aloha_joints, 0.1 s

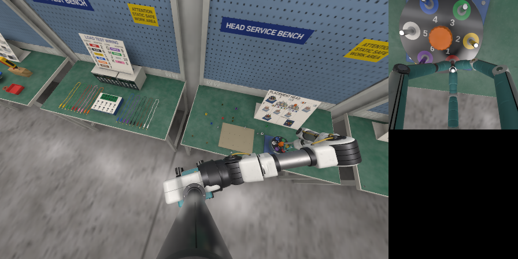R joints 18 115 -86 89 134 -33 92, 49 -810 123, -1 -3 -100, -77 -64 3, 8, tips 0 -11 199, 9 4 199, -9 5 199. Torso joints 481. Base. Camera 26 -29 1180, 35 -9 -93, -26 -96 -1
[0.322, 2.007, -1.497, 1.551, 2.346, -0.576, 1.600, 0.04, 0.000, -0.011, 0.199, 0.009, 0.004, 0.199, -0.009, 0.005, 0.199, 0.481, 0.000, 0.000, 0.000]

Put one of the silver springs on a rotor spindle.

[0.320, 1.973, -1.509, 1.534, 2.341, -0.552, 1.604, 0.00, 0.000, -0.006, 0.198, 0.003, 0.000, 0.197, -0.003, 0.001, 0.197, 0.481, 0.000, 0.000, 0.000]
